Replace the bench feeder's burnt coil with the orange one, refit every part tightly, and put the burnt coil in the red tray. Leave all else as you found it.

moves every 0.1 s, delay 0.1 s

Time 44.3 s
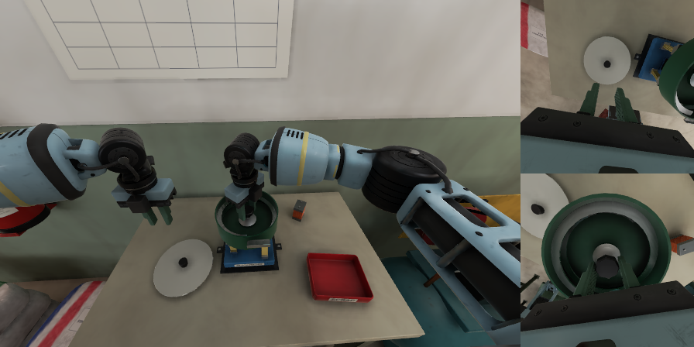C537 R491603335500600500561500579038e563546308 L436593320500600500600500505030e375536273

R497500485501539500500
R496500483501547500500
R496500481500552500500
R496500481500552501500
R497509486500539501500
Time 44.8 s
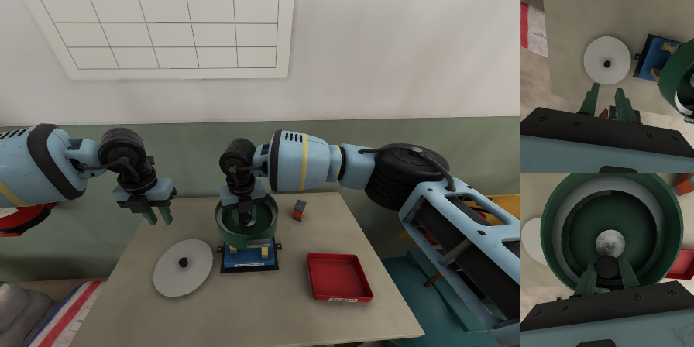C537 R489603327500600500598500519038e564545308 L436593320500600500600500505030e375536273

R498519492500523500500
R499520497499510500500
R499513499500503500514
hold
R500501500
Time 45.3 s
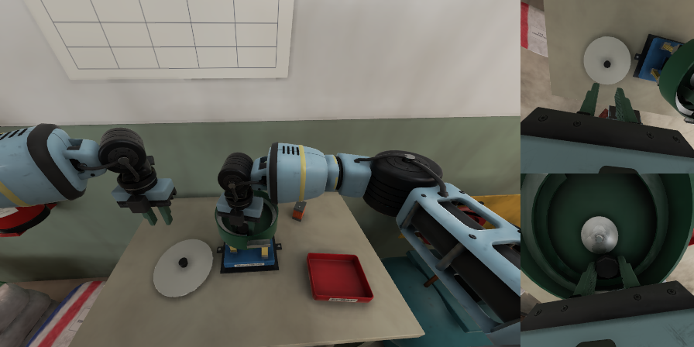C537 R489610323500600500598500479043e564548308 L436593320500600500600500505030e375536273

R500500500
hold
hold
hold
R500489500
R501477500 L502500501
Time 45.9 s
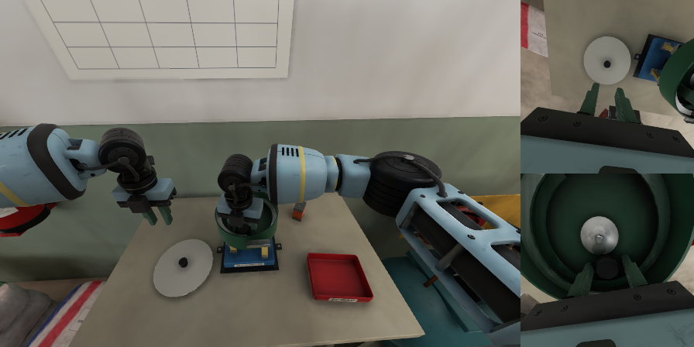C537 R488610323500600500598500479052e564548308 L436593320500600500600500505030e375536273

R505466503500499500500 L511500505
R512462506500496500478 L523500510500499500500e516496517
R525470513500493500500 L536500516e527494526
R537484518499490500500 L545500520e536495531
R543494521499488500500 L549500522e541497532
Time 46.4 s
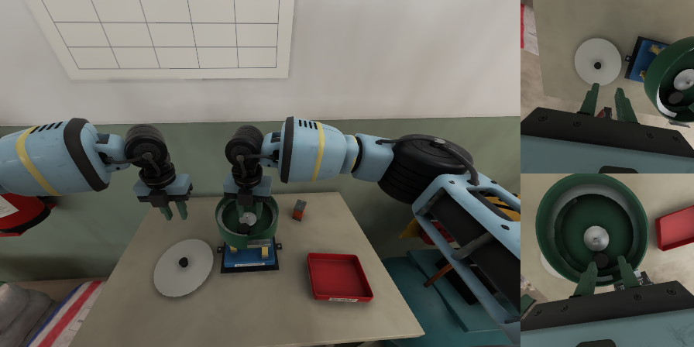C537 R496594327500600500599500487031e569540308 L447593325500600500600500506030e383534280

R543498521500487500500 L548500521e541498529
R535500517500490500500 L539501517
R525500513500493499500 L529500513
R513499507500496499500 L515498507
L504500502
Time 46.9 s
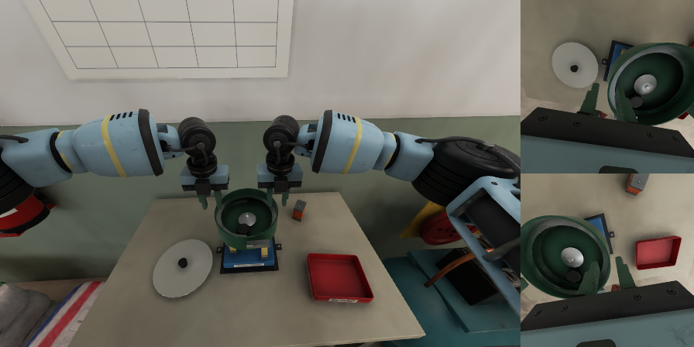C537 R514593336500600500600500505030e584540305 L468592334500600499600500505030e402533293

R500500500
hold
R500501500 L500501500
R499509500 L500509500
R499517500 L500517499
